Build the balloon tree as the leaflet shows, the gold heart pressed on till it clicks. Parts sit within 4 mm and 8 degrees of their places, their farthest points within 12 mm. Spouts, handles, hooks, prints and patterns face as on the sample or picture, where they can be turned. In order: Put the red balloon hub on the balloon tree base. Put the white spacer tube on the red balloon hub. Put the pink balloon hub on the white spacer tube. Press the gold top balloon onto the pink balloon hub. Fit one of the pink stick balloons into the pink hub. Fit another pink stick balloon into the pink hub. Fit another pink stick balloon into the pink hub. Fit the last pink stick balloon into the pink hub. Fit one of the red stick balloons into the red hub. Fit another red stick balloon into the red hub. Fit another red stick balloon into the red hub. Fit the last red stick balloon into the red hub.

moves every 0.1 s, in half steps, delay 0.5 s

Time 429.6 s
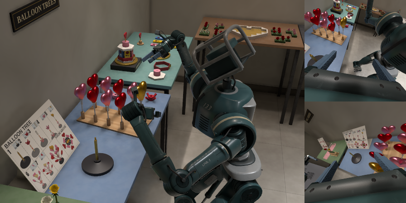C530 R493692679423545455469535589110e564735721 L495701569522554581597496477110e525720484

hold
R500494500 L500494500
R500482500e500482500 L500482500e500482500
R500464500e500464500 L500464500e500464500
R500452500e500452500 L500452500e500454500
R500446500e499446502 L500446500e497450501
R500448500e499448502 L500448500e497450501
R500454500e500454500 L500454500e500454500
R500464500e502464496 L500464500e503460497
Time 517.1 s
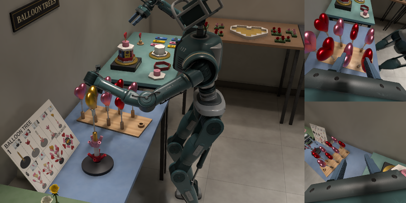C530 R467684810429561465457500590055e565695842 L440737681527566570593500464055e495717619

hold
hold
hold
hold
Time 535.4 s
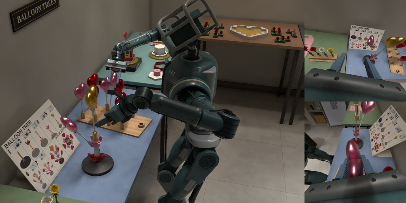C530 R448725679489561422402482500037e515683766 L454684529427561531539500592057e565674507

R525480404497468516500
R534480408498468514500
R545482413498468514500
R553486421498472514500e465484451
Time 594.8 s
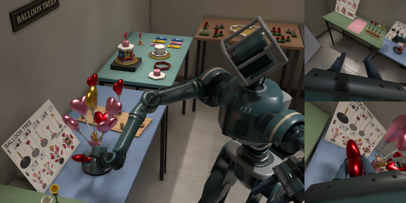C530 R427756560430543557507425566037e499698586 L575684428422561492489500599057e683675463

hold
hold
R499500502500500500520
hold
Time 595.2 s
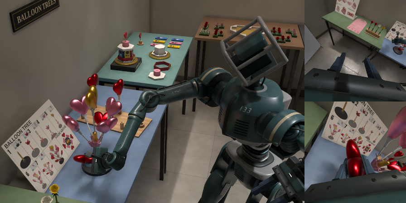C530 R427760564430543557507425565037e498699589 L575684428422561492489500599057e683675463

R500500500
R501500498
hold
hold
hold
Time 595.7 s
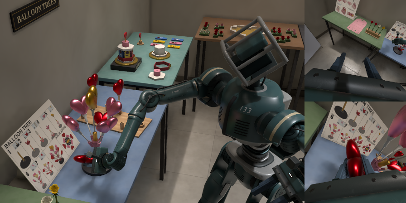C530 R427761565430543557507425565040e498699589 L575684428422561492489500599057e683675463

hold
R511492490
R524484480
R536474468
R541468461
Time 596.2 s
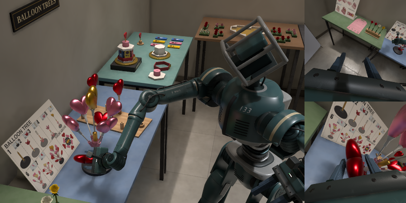C530 R427761565430543557507425565057e498699589 L575684428422561492489500599057e683675463

R536456455498496499500
R519442452495490498500
R501426452492486494500
R488412453492484494500
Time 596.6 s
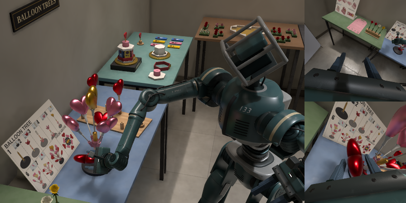C530 R430759563430543557507425565057e498698589 L575684428422561492489500599057e683675463

R485402456492486494500
R487398461492486494500
R489398466493488497500
R488394468495488498500
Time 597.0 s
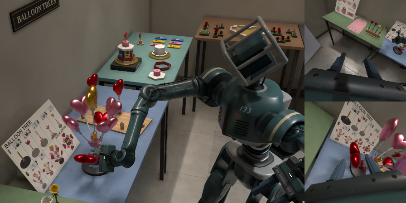C530 R436748552428545552503426567057e499691587 L575684428422561492489500599057e683675463

R490396469495490498500
R490396469493490497500
R491398470494490495500
R491398472495490496500
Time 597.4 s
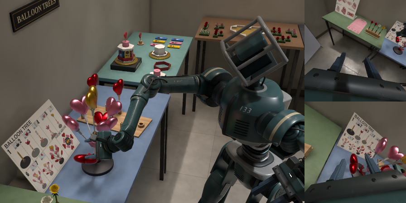C530 R434728543425551541492431572057e499680588 L575684428422561492489500599057e683675463

R492404474495490498500
R493416477495492498500
R492436483496494498500
R495458487498496499500
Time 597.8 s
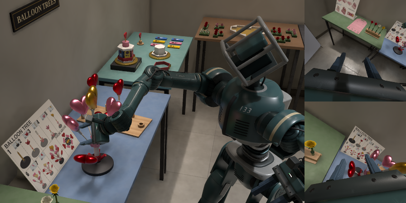C530 R432706537423555533485434574057e502670588 L575684428422561492489500599057e683675463

R498480495
hold
hold
hold
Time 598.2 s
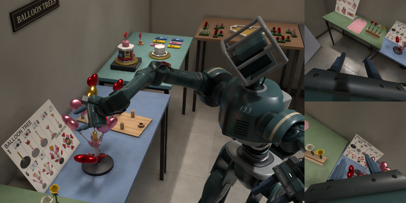C530 R430686532423558526478438575057e506663585 L575684428422561492489500599057e683675463

hold
hold
hold
B500497499
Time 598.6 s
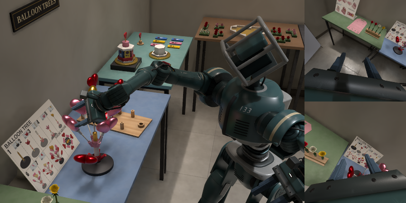C530 R430682531423558525477438575057e507661582 L575684428422561492489500599057e683675463

B500493498
B500489496
B500486495
B500483494
B501480493
B501477492
B500474491
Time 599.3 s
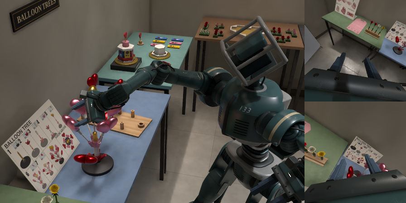C530 R429682531423558525477438575057e507661584 L574684429421561492489500599057e682675464

B500471490
B500469489
B500467488
B500465487
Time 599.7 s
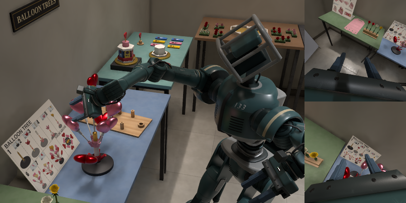C530 R425682541423558526479438576057e503661591 L568684436421561493491500600057e676675468

B500464487
B500463487
B500462486
B501460486
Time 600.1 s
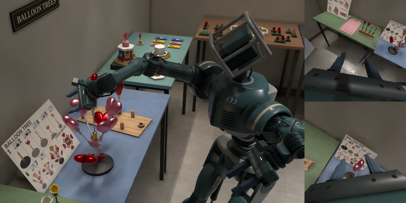C530 R418682557424558528481438576057e498661605 L558684448421561495494500600057e667675477

B501460486
B500460486
B500461485
B500460486
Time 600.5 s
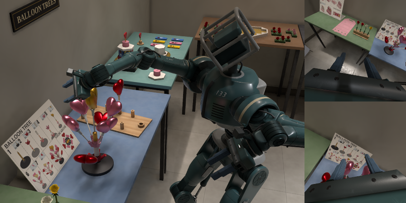C530 R410682578425558531484438577057e492661622 L546684463421561499498500600057e656675488

B500461486
B500463487
B500465487
B500466488
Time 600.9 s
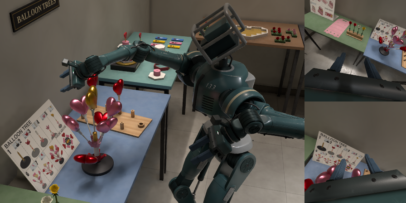C530 R402682601427558534487438577057e486661642 L532684480421562502502500600057e644675501

B500468488
B500470489
B501472490
B501475492
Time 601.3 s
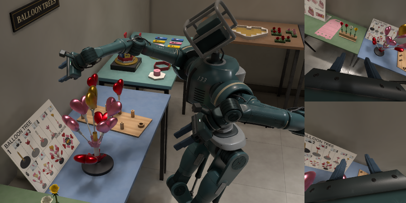C530 R395682624428558537490438578057e480661661 L520684498421562505506500600057e633675514

B500478492
B500481493
B500484494
B500488496
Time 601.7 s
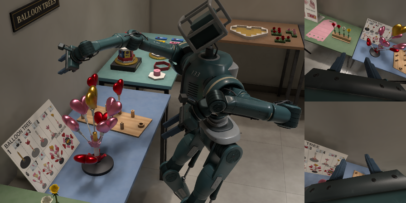C530 R390682643429558540493438578057e477661678 L511684513422562508510500600057e624675525

B500491497
B500495498
hold
hold
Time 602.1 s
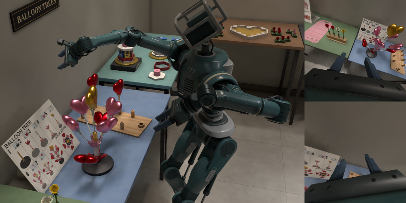C530 R387682657430558542495438578057e474661689 L505684524422561510512500599057e618675533

R500502500
R503508512498496499500
R506520527495490498500
R511532544488484497500
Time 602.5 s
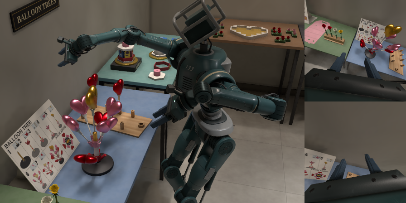C530 R386682663431558542496438578057e474661694 L502684529422561510513500599057e615675536

R516546557485478495500
R519554570483474495500
R521558575481470494500
R525560577481470494500
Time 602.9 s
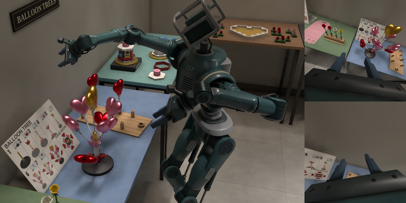C530 R386683663430559541495438578057e473661696 L503684528422561511513500599057e615675536

R526562579481470494500
R525560577481470494500
R524562579481470494500
R524562579483472495500
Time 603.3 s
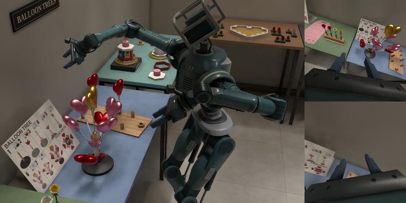C530 R389692675427564525481447582057e473662722 L502684528422561511513500599057e615675536

R526560579483472495500
R527560578481470494500
R527560578482470492500
R526562579482470492500
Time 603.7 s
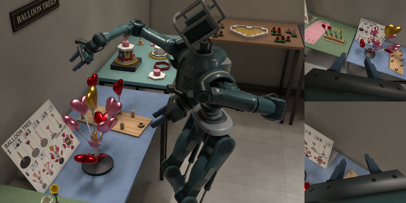C530 R395705691427569499460460582057e480671751 L502684528422561511513500599057e615675536

R529560578483470495500
R529560578483470495500
R529558578481468494500
R529558577481468494500
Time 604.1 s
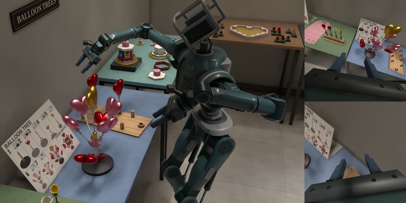C530 R400718707433570474442473577057e494683770 L502684528422561511513500599057e615675536

R529558577483470495500
R527552571482472496500
R523544561484474497500
R516530542490482498500
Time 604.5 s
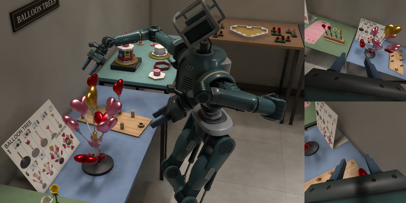C530 R405729722443568454428484567057e506690779 L502684528422561511513500599057e615675536

R510518526494488499500
R506508511
R502504505498498499500
R501502503
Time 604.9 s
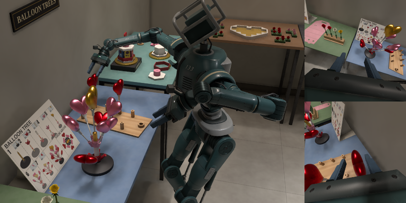C530 R412743741459562433413496549057e508694779 L503684528422561511513500599057e615675536

hold
R500502500
hold
hold
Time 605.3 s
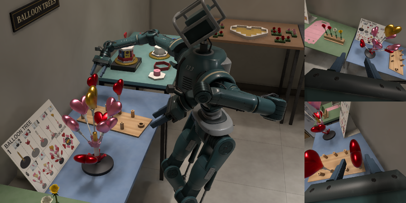C530 R414747748467558425409500541057e504695777 L502684528422561511513500599057e615675536

hold
R495506491500500500497
R490514483500498500496
R486522476500498500497e477500488
R484526473
R483524470499502502497
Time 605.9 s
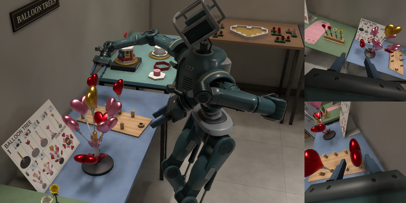C530 R414748748467557425409500541057e504696777 L502684528422561511513500599057e615675536

R487524470
R489518475498500499497
R491514481
R494508489500500500497
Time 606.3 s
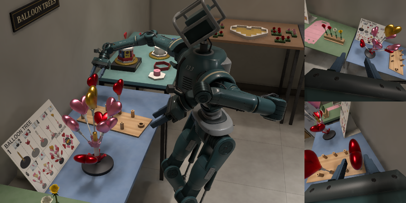C530 R413750745468557425408500540051e501696775 L502684528422561511513500599057e615675536

hold
R502500501500500500497
hold
hold
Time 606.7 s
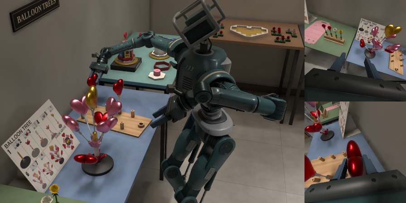C530 R410755739467557425408500540045e498697773 L503684528422561511513500599057e615675536

R500500500500500500497
hold
hold
R500484500
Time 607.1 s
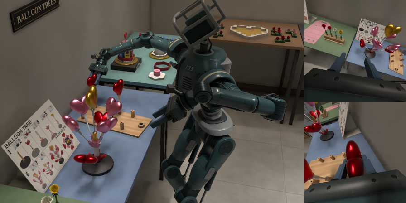C530 R409756738467557425408500540041e497698772 L503684528422561511513500599057e615675536

R500464500500500500497
R499444502500500500496
R499434497500500500508
R500434489501498503500
R502442475502498505508
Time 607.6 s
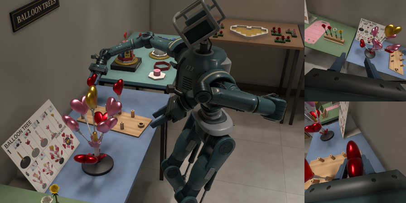C530 R409756738467557425408501540038e497698772 L502684528422561511513500599057e615675536

R506468446504496511500
R508490418503494517500
R512504400504492519500
R512508394504492521500
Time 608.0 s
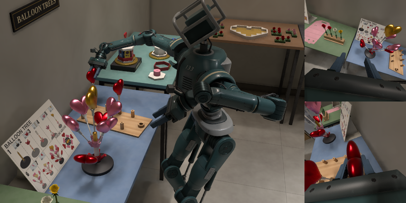C530 R409746738467557425408500540036e499695774 L502684528422561511513500599057e615675536

R512508389505492522500e491496496
R513510392505492522500e482496492
R513510392505492522500e476496485
R513510392505492522500
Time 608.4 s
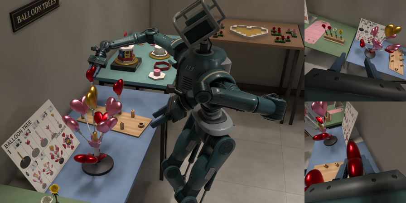C530 R410738724465556425407491537037e502693776 L503684528422561511513500599057e615675536

R511508397504494519500
R511510411503494517500
R510506434503494512500
R506504457502496510500
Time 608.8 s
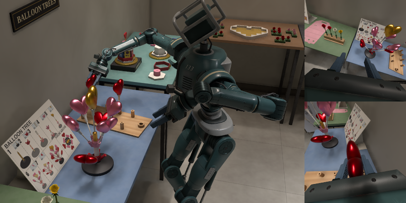C530 R413740701460553425408475531036e501693775 L503684528422561511513500599057e616674536

R503502479
hold
R500500500
hold
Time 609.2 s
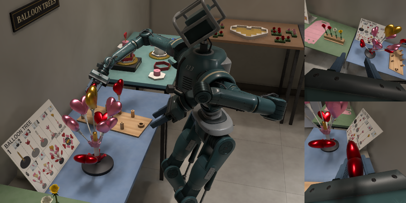C530 R416742681457550425411461525036e494692770 L502684528422561511513500599057e615674536

hold
B496503500
B489509500
B481516500
B474522499
B469527499
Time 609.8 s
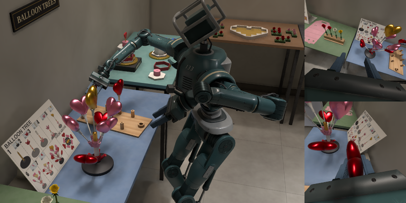C530 R416743677456549425412458524036e491692768 L502684528422561511513500599057e616674536

B464531499
B461533500
B458535500
B458535500
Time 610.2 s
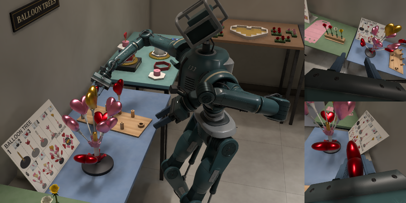C530 R421743675456549425412459524036e496692766 L507684527422562510513500599057e620674534

B459535499
B462533499
B466529499
B472524500
